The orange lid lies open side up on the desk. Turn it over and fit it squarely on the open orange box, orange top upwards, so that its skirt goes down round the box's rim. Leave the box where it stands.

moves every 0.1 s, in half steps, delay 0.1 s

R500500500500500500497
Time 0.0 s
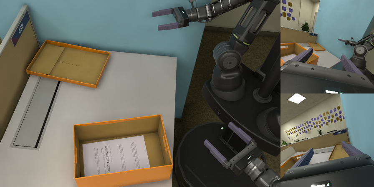C553 R524728533402507481482510598110e635665504 L576730379443507582582493557110e697712332

R496500497504498498500
R491502491512496497494
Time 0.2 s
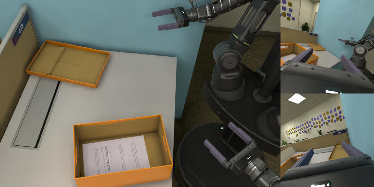C553 R524728533402508480481509598108e635665504 L576730379443507582582493557110e697712332

R485506483522494494500
R480508476529490491500
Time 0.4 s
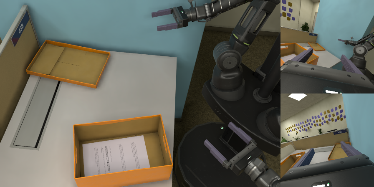C553 R522728531403511479479502598104e635664503 L576730379443507582582493557110e697712332

R475510474532488489500
R471512476532488489495
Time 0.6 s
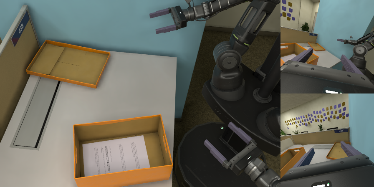C553 R519729528405518476474491596104e633663502 L576730379443507582582493557110e697712332

R469514477532488489500
R469516477532486489497
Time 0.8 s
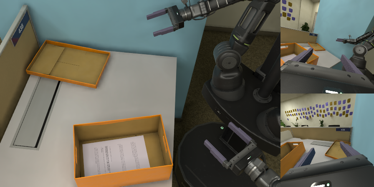C553 R516731525407525474469480593099e632662501 L576730379443507582582493557110e697712332

R469516477532486489500
R466518479532486489497
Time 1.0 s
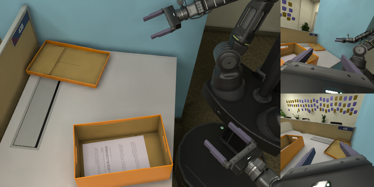C553 R512733523409532473463470588096e629661501 L576730379443507582582493557110e697712332

R464518479532486489500
R463520478532484487497
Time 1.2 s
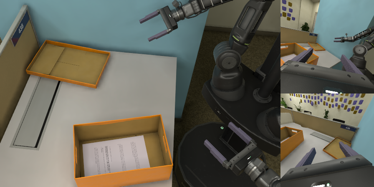C553 R508735520412540472457461581093e626660501 L576730379443507582582493557110e697712332

R462520480532484487500
R460522481530484488497
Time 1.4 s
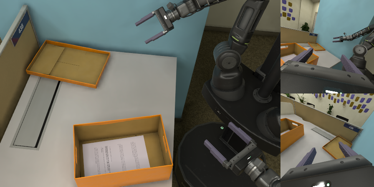C553 R504737518417548472450454573090e622659501 L576730379443507582582493557110e697712332

R460524481530482488500
R458526482531482490497
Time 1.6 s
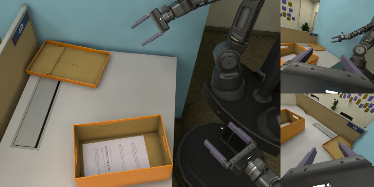C553 R500740516421555472442449564087e617658501 L576730379443507582582493557110e697712332

R455526484531482490500
R455526484530482488497
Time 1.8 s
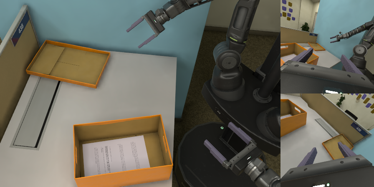C553 R494743514425561474436444553084e610657502 L576730379443507582582493557110e697712332

R454526486530482488500
R452528487528480489500
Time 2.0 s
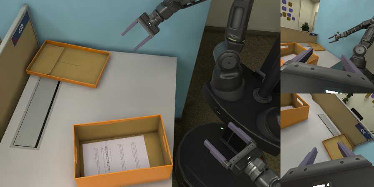C553 R489746512430567476430442541081e604656501 L576730379443507582582493557110e697712332

R449530486529480491500
R449530486529480491495
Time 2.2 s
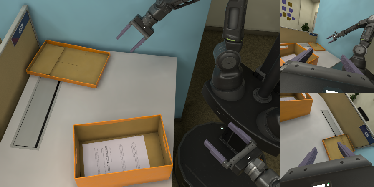C553 R483750511435572478425441529081e596657501 L576730379443507582582493557110e697712332

R450530488529478491500
R447532490529478491497
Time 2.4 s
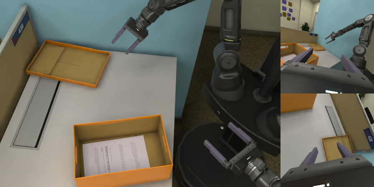C553 R478753509439577481420442516076e589658501 L576730379443507582582493557110e697712332

R444532489527478492500
R444532489527476492497
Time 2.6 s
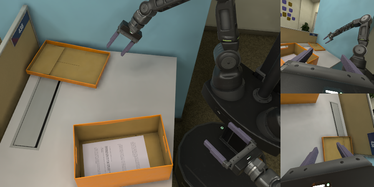C553 R471757508444581484418444503073e581660501 L576730379443507582582493557110e697712332

R445534491525476493500
R443534491526476494497
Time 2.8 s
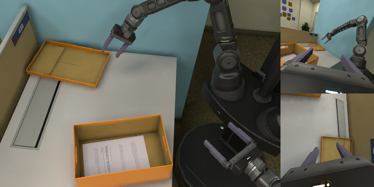C553 R465761507448585487416447489070e573663500 L575730379443507582582493557110e697712332

R443534491527476496500
R441536492527474496497
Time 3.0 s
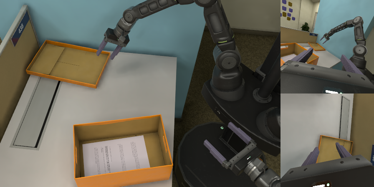C553 R458765506451587491417450476067e565666499 L575730379443507582582493558110e697712332

R440536495525474497500
R440536495526474499497
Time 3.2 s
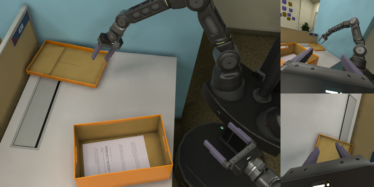C553 R451769505453588495419455462064e558671498 L575730379443507582582493558110e697712332

R442536494526474499500
R443536496525472502500
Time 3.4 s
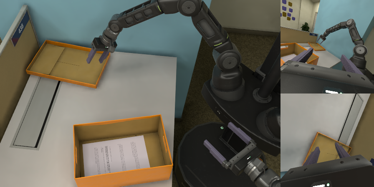C553 R444774504455589499423460450061e551676495 L575730379443507582582493558110e697712332

R444536498524472504500
R444534498524472504495
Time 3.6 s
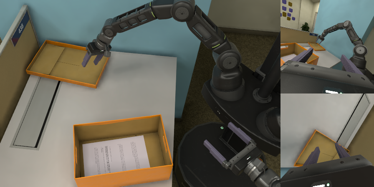C553 R438778504454589502430465438061e545681494 L575730379443507582582493557110e697712332

R444532498525474506500
R446532499526474508497
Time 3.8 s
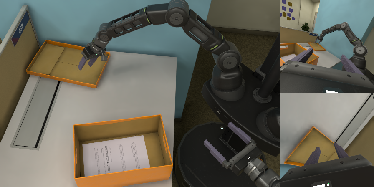C553 R431782504452588505437470428056e541687492 L575730379443507582582493557110e697712332

R451532499524474509500
R453530500524474509497
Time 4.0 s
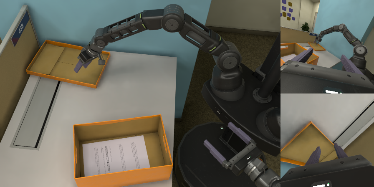C553 R426786504449586509445476420053e537692490 L575730379443507582582493557110e697712332

R456528501525474510500
R458526500526474512500
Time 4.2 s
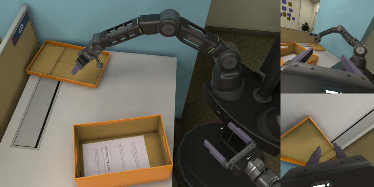C553 R420789504446583511455482413050e534697489 L575730379443507582582493557110e697712332

R463524502526476514500
R469522504526476517500
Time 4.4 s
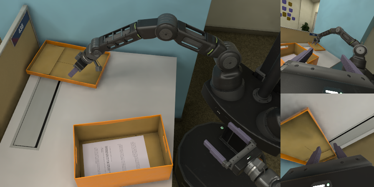C553 R416792504441579514464490407050e532701487 L575730379443507582582493557110e697712332

R477520502522480514500
R482520504518486509500
